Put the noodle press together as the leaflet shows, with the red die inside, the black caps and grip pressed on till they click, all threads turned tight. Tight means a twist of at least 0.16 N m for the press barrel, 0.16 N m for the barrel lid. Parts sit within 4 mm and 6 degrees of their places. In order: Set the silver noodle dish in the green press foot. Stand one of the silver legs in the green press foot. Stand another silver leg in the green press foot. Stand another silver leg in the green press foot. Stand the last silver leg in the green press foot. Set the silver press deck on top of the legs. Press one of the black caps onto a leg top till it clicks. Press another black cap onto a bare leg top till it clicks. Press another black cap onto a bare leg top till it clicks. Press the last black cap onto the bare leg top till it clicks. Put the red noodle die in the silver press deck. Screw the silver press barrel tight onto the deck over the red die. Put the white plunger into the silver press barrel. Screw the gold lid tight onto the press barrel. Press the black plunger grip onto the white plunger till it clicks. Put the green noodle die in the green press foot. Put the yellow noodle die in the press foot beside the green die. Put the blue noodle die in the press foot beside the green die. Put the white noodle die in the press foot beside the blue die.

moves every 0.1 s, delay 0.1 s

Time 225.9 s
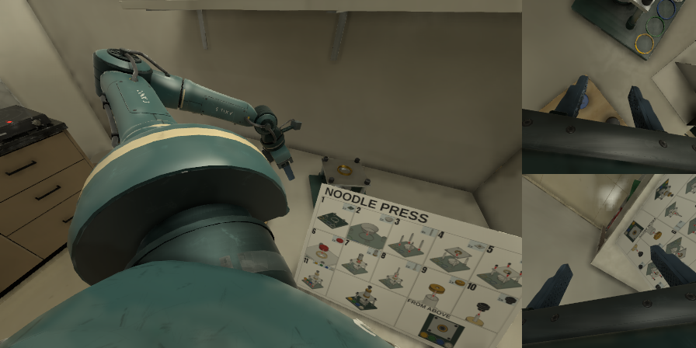C542 R600558244499600500460500592110e594492170 L524605370539591509525498403057e441524343 E566542

L446505498500507499500
L446504498500507499500
L446504497500507499500e472502466
L446504497500507499500e472509465
L446505497500508499500
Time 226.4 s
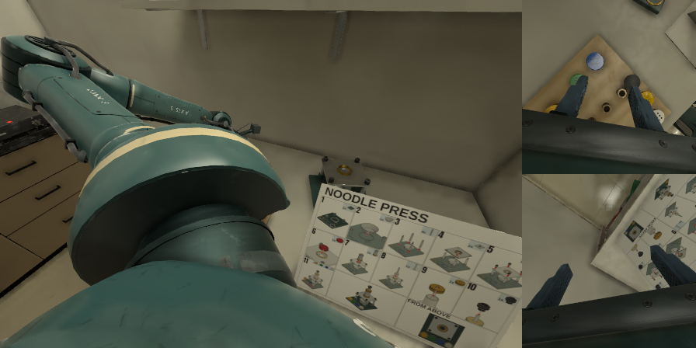C542 R600558244500600500460500592110e594492170 L495607368543590504513498401057e425518325 E566542

L445505497500508499500
R500501500 L446504497500507499500
L446504497500507499500
L445504497500507499500
L445504497500507499500
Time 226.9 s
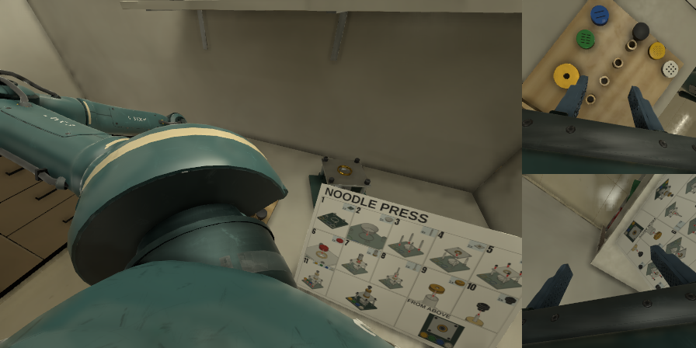C542 R600558244500600500460500592110e594492170 L466610366545589498500498400057e415524308 E566542

L446505497500507499500e496505490
L446505498500507499500e499501497
L446504498500507499500e499505499
L446504497500508499500
L446506497500508499500
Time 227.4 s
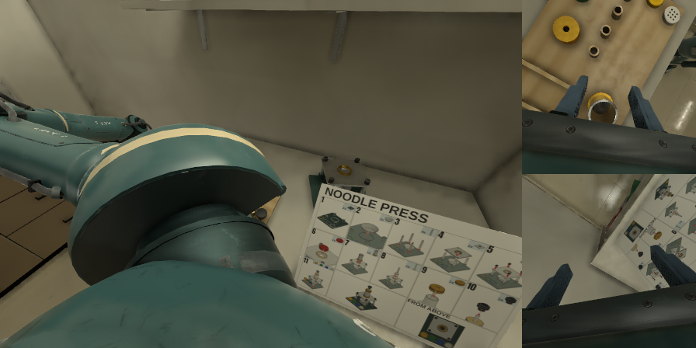C542 R600558244500600500460500592110e594492170 L436612365547588492487498401057e412528303 E566542

L447510498500507499500
L451519498500507500500
L457528498500506500500
L471535499500504500500
L484536500
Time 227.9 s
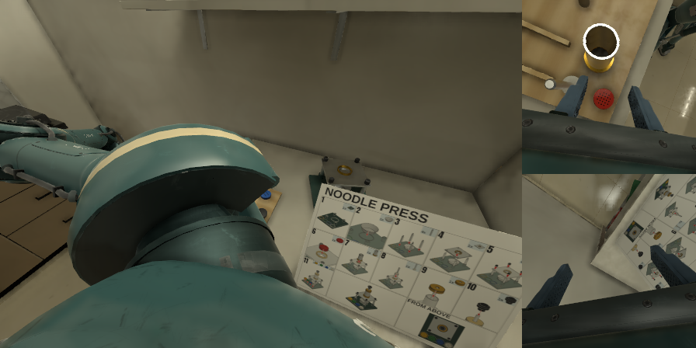C542 R600558244500600500460500592110e594492170 L410621364548587487476498403057e413540309 E566542

L493530501
L498521501
L499511500
L499504500
hold
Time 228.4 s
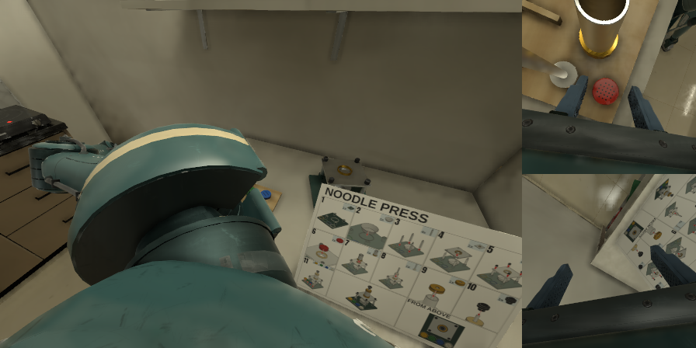C542 R600558244500600500460500592110e594492170 L407633363548587486475498403057e417552314 E566542

hold
L500508500
L500515500
L500517500
L500513500
L500508500
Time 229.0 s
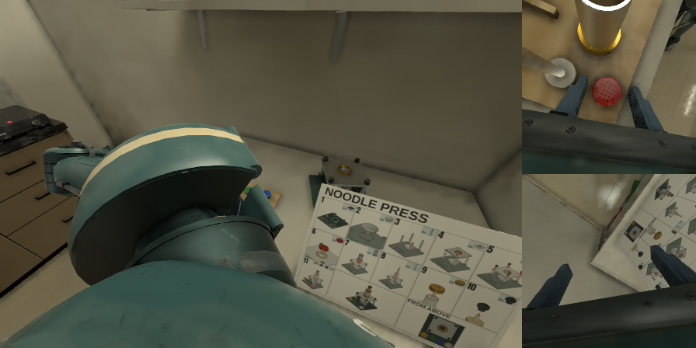C542 R600558244500600500460500592110e594492170 L407638364547587486475498403057e419556316 E566542

L500503500501500500500
L500500500
hold
hold
L500500500500500500460
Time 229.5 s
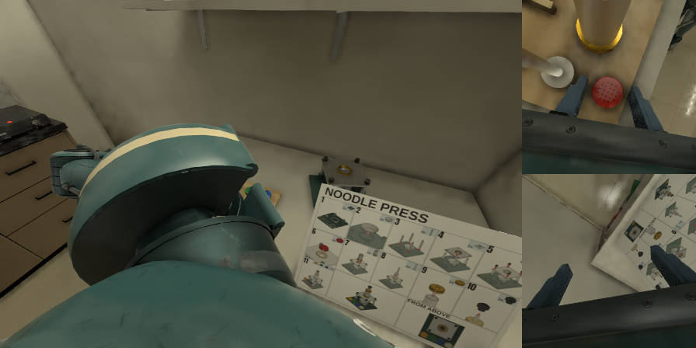C542 R600558244500600500460500592110e594492170 L407640364548587487475499403057e419558316 E566542

L500500500500500500460
L500500500500500500460
L500500500500500500460
L500500500500500500490
L500500500500500500490
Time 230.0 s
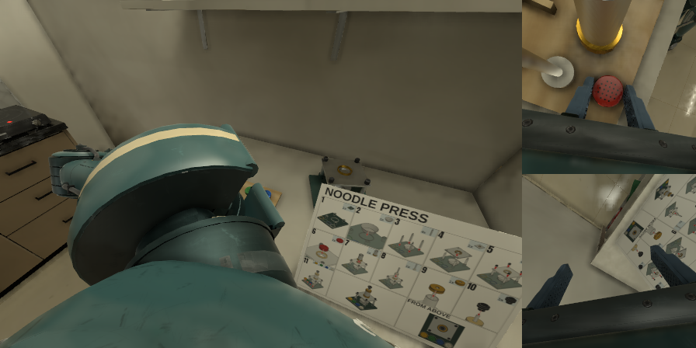C542 R600558244500600500460500592110e594492170 L407640364548587487475499403042e419558316 E566542

L500500500500500500490
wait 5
L500489500
L500476500
L501463500e488472485
L505454501e488467484
L516452502500499500500e488464484
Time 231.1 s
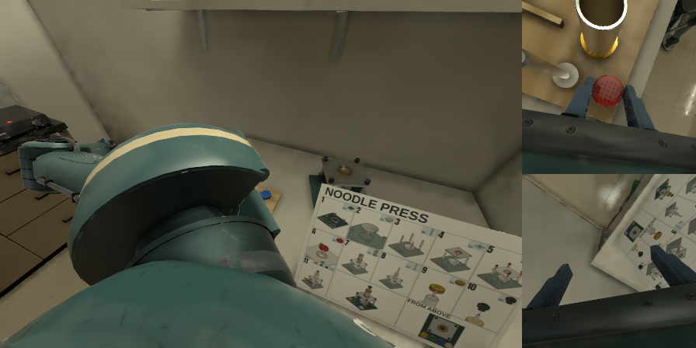C542 R600558244500600500460500592110e594492170 L408628364547587487475499403042e416550312 E566542

L528456503499497499500
L539468505500495499500
L547480506500494499500
L552489507500494499500e501476498
L554494507500494500500e504475504
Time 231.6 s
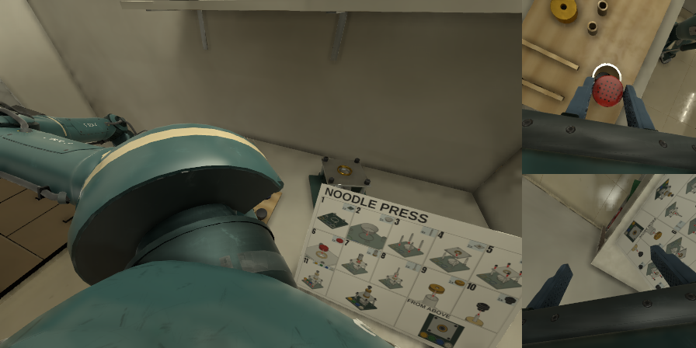C542 R600559244500600500460500592110e594492170 L427611366548587490482499402042e412533304 E566542

L555497507500494500500
L554498507500494499500
L554498507500494499500
L553497507500494500500
L554497507500494500500
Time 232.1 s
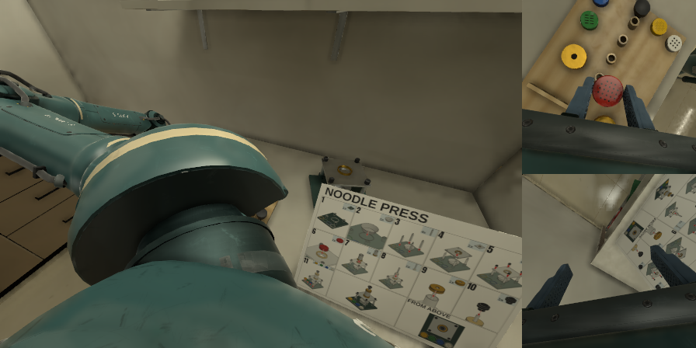C542 R600558244500600500460500592110e594492170 L456609370549587496493499400042e415524308 E566542

L553497507500494500500
L553497506500494500500
L553497506500494499500
L554497507500494499500
L554497507500494500500e520493527
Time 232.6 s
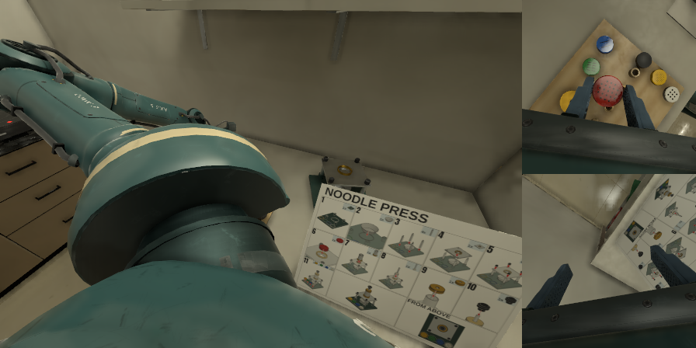C542 R600558244500600500460500592110e594492170 L485608373549587501505498400042e421518320 E566542

L553497507501494500500e523495528
L553497507501493500500e525497528
L553497507500493500500e529497529
L554496507500494499500
L553497507500494499500
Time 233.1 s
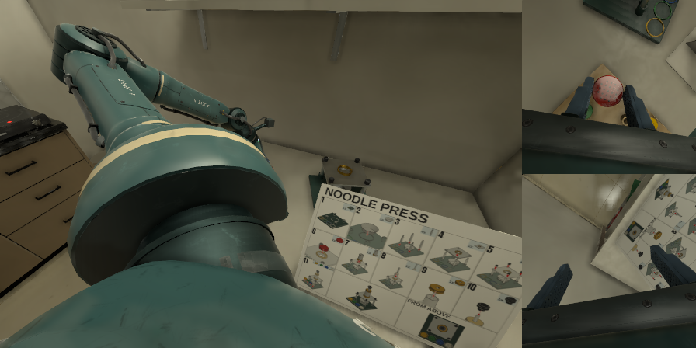C542 R600558244500600500460500592110e594492170 L514606377548587507516499401042e435516336 E566542

L553497507500493500500
L553497506500493500500
L554496506500493499500
L553496507500494499500
L553496508500494500500
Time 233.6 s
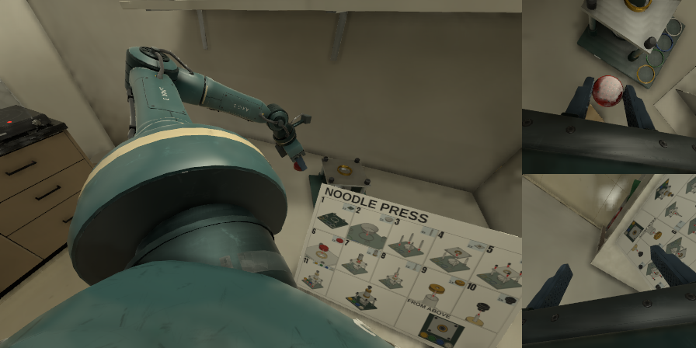C542 R600558244500600500460500592110e594492170 L543605380548587512527499404042e451524349 E566542

L553497508500493500500
L553497507500493500500
L553498507500493500500e546544507
L552500506501493500500
L546505505501495499500
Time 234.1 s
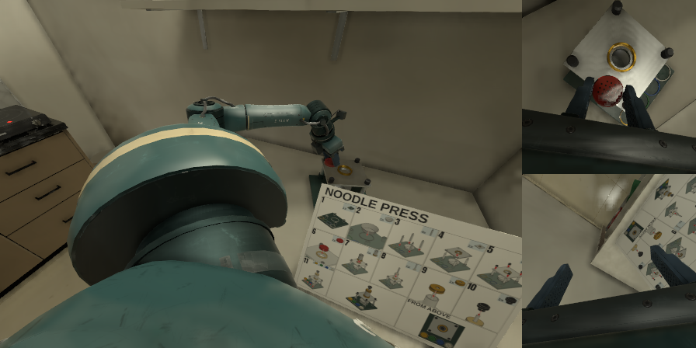C542 R600558244500600500460500592110e594492170 L572604384545587517539498408042e471551356 E566542

L537511504500496499500
L523514503
L511514501
L503509500501500500500
L501504500
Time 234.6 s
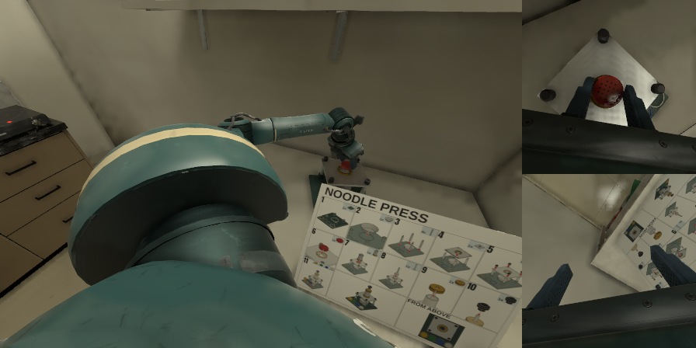C542 R600558244500600500460500592110e594492170 L586609386545587520543498410042e488561355 E566542

hold
L500500500
hold
L498502499
L498504499
L499505499
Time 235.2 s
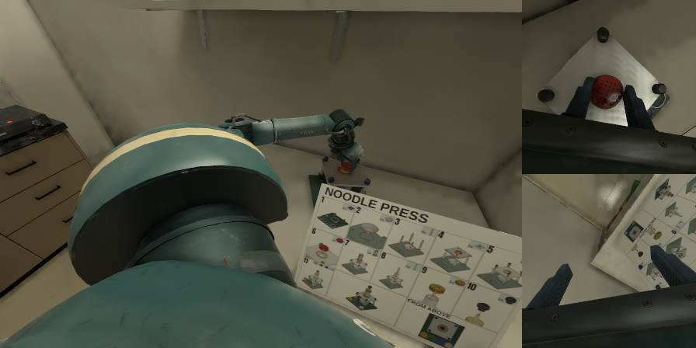C542 R600558244500600500460500592110e594492170 L586610386545587520543499410042e488561355 E566542

L499505500
L500506500
L500506500
L500506500
L500505500
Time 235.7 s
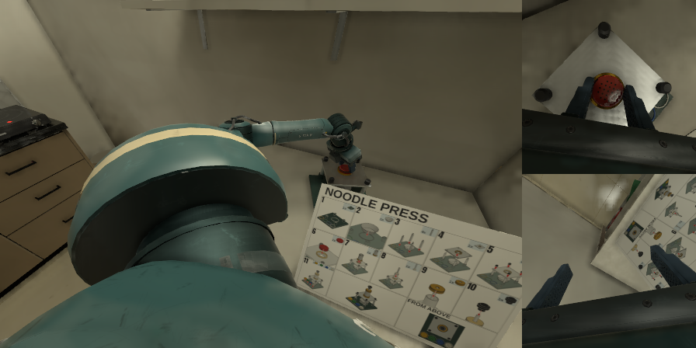C542 R600558244500600500460500592110e594492170 L585613386545587520543499410042e488562355 E566542

hold
L500502499
hold
hold
L500502500500500500514
hold
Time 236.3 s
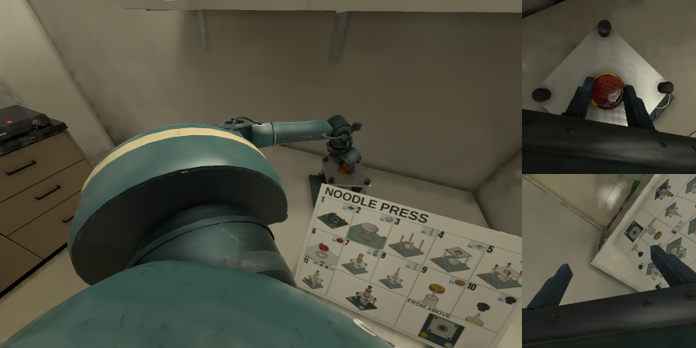C542 R600558244500600500460500592110e594492170 L585614386545587521543499410042e488563355 E566542

hold
hold
hold
hold
L497492500
L492481500499499501500
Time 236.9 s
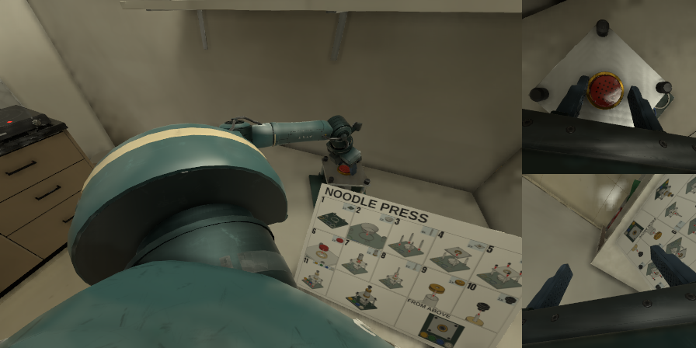C542 R600558244500600500460500592110e594492170 L586614386545587521543499410056e488563355 E566542

L482476499498493499500
L469480497496486498509
L458488496494478498500
L453495496493472497500
L449500495492471497500
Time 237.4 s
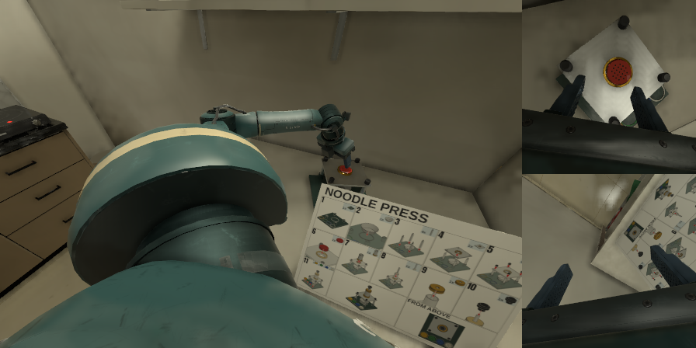C542 R600558244500600500460500592110e594492170 L573605384542587525560494420065e476555356 E566542

L446502495492471497500
L445502494492471497500
L445503494492471497500
L444503494492471498500
L444503494492471498500
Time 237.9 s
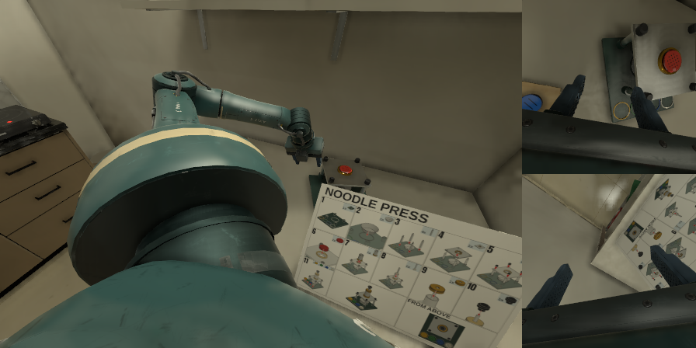C542 R600558244500600500460500592110e594492170 L544605382531589533591481464065e456533353 E566542

L444503494492471497500
L444503493492471497500e481467479
L445503493492471497500
L445503493492471497500
L444503493492471498500
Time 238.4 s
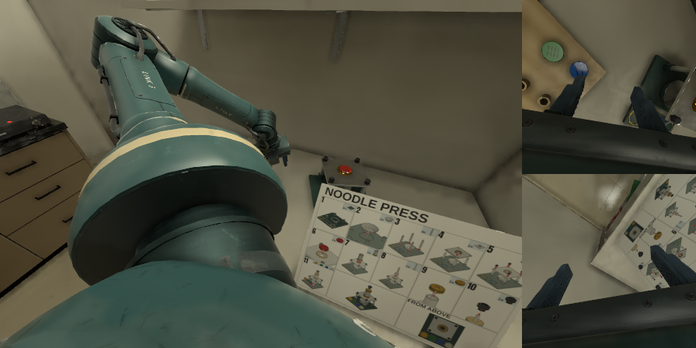C542 R600558244500600500460500592110e594492170 L513607378518593533595475520065e445512342 E566542

L444503493493471498500
L444503493493471498500
L445503492492471498500
L445502492492472497500
L445502492492472497500
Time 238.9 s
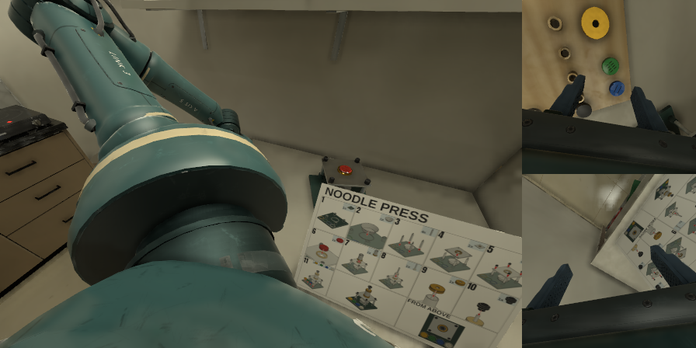C542 R600558244500600500460500592110e594492170 L483608374506596526568477569065e438500329 E566542

L445503492493471498500
L445503492493471498500
L445502492492472497500
L446502491492471497500e482507481
L450504491492470497500e484509485
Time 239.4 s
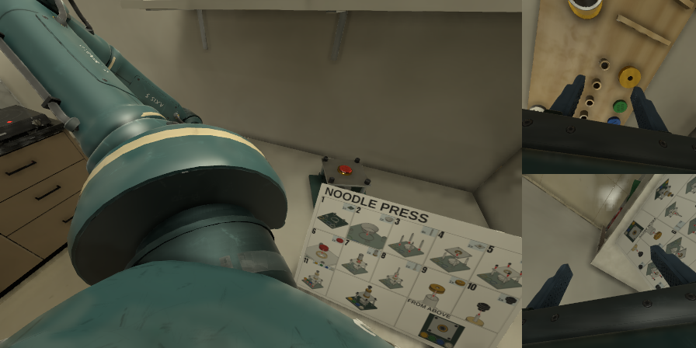C542 R600558244500600500460500592110e594492170 L453609369500599514521486597065e431497319 E566542

L454505492492471498500e487510490
L461506494494477498500
L469508495496483499500
L479510497497491500500
L487511499499497500500
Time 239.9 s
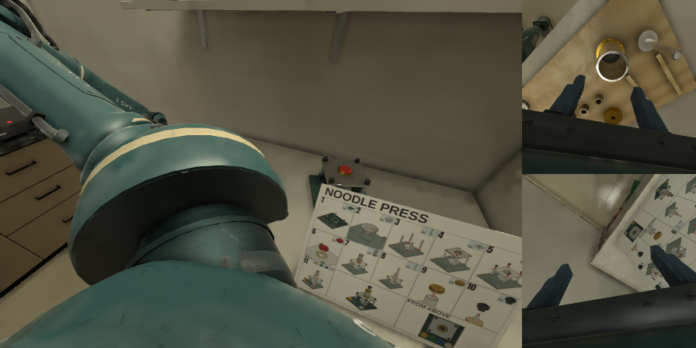C542 R600558244500600500460500592110e594492170 L430612365501600502474498597065e425502313 E566542

L494508500
hold
hold
hold
hold
hold
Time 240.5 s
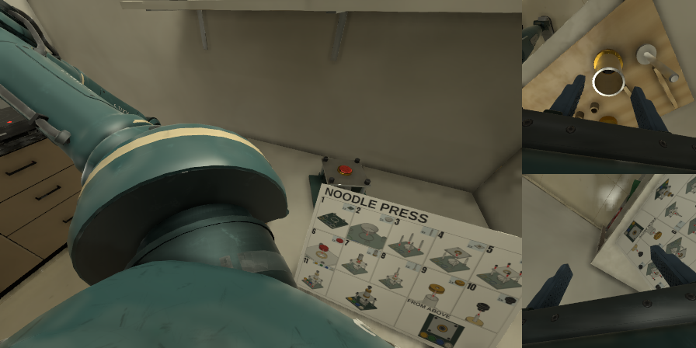C542 R600558244500600500460500592110e594492170 L427616365501600501472499596065e424505314 E566542

L501500500
hold
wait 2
L500509500
L501518500
L501525501499501501500
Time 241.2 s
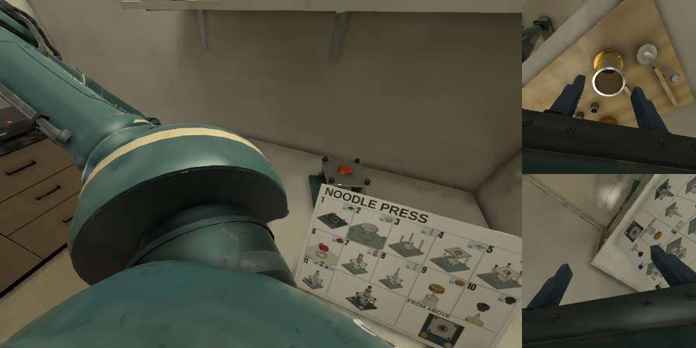C542 R600558244500600500460500592110e594492170 L427617365501600501472499596065e424505315 E566542

L500526501e501516514
L500522500
L500516500
L500508500
L501503500
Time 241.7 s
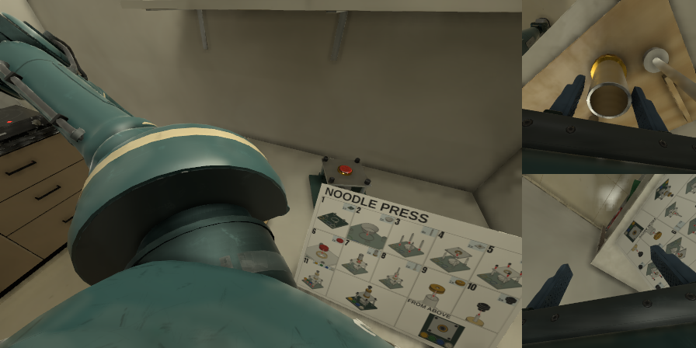C542 R600558244500600500460500592110e594492170 L427629365500600500473500596065e424512321 E566542

hold
hold
L500500500500500500460
L500500500500500500460
L500500500500500500460
L500499500500500500460
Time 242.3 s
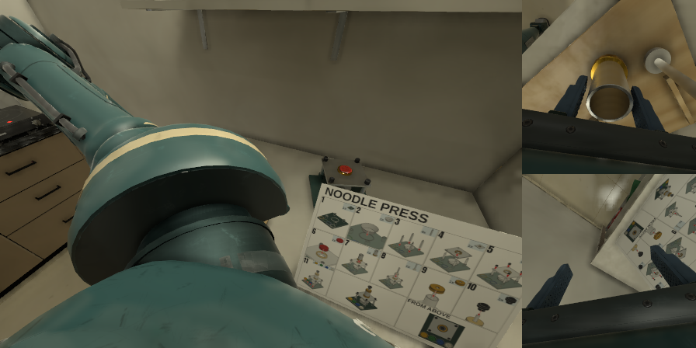C542 R600558244500600500460500592110e594492170 L428629365500600500473500596054e425513322 E566542

L500500500500500500490
L500500500500500500490
L500500500500500500490
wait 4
L501488500
L504476500
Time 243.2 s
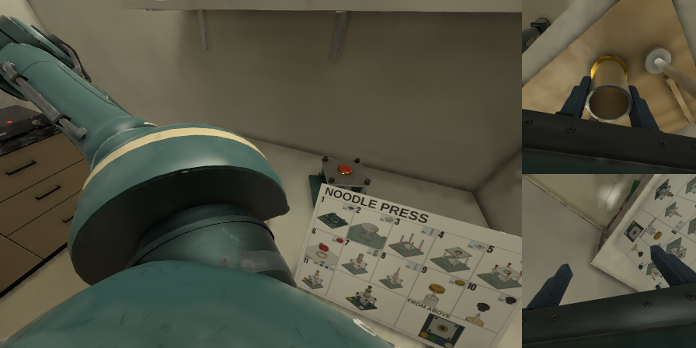C542 R600558244500600500460500592110e594492170 L428629365500600500473500596049e425513322 E566542

L515467502500501500500e503478489
L528463504500503500500e507477492
L540469505500506500500e512479500
L549479506500507500500e515485509
L553487507500507500500e516491515
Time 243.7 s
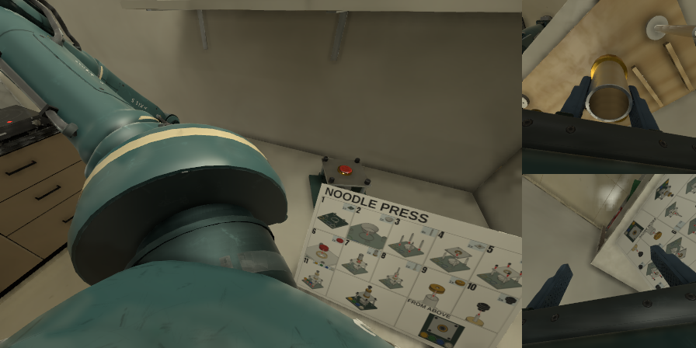C542 R600558244500600500460500592110e594492170 L441613367500600500479500598049e428502318 E566542

L554490507500507500500e516495517
L554491506500507499500
L554491507500507499500
L554491507500507499500
L554491507500507500500e514509520
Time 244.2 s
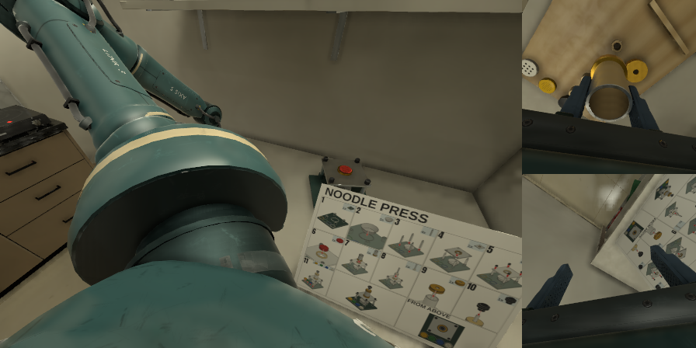C542 R600558244500600500460500592110e594492170 L471608371500600500492500600049e437499328 E566542

L554491506500507500500e513513520
L554491507500507499500e514516522
L554490507501507499500e516519523
L555490507501507499500e515524523
L554491507500507500500
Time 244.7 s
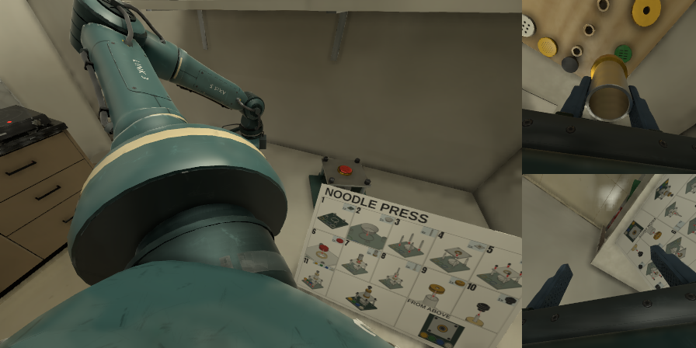C542 R600558244500600500460500592110e594492170 L500604374500600500505500600049e445507339 E566542

L554491507500507499500
L554491507500507499500
L554490507500507499500
L554491507500507499500
L553491507501506499500e547581512
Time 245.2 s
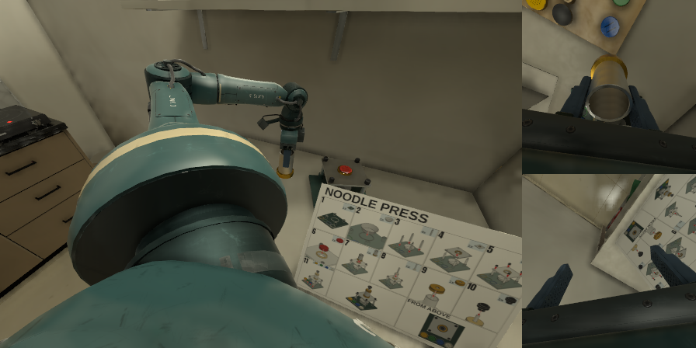C542 R600558244500600500460500592110e594492170 L529599378500600500518500598049e456530353 E566542

L554491507500506500500e559562506
L555490506500507500500
L556490506501508500500
L555491506501508499500
L555491506501508499500e558494495
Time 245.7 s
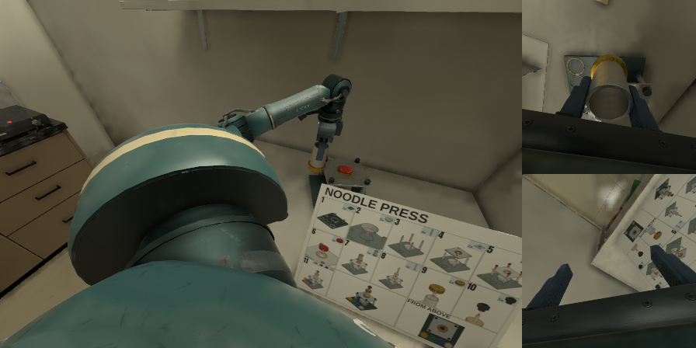C542 R600558244500600500460500592110e594492170 L558595382500600500530500595049e487559356 E566542

L554493506501508499500e556486493
L548499506501507499500
L539506505501505499500
L525511504501503499500
L513512503
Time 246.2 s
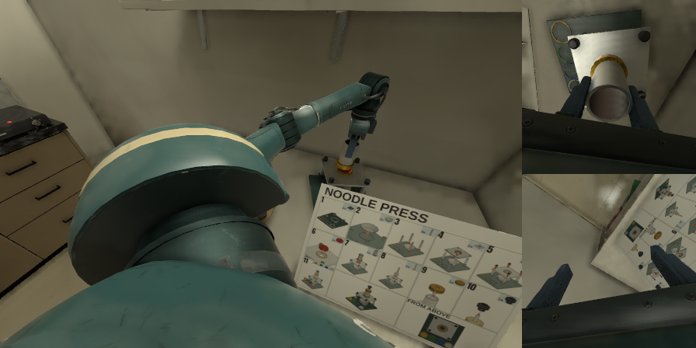C542 R600558244500600500460500592110e594492170 L582595385500600500541500591049e515555351 E566542

L504508503
hold
hold
hold
L500500500
L500501500
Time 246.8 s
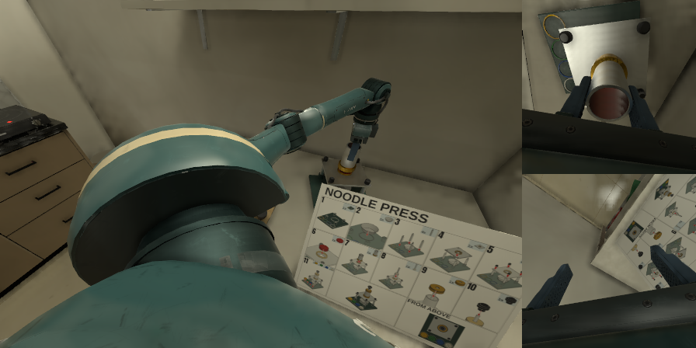C542 R600558244500600500460500592110e594492170 L584599385501600500541499591049e519555349 E566542

L500503499500500501500
L501505499
L501505499
L500505500
L499504500
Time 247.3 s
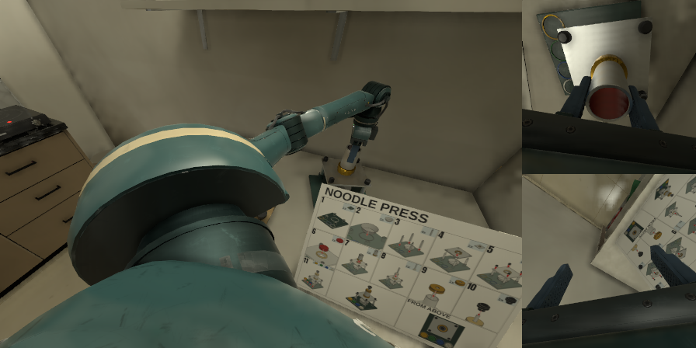C542 R600558244500600500460500592110e594492170 L585601385500600500541500591049e519556349 E566542

hold
hold
hold
L501502500
L501503500500504500500
L501503499500523500500
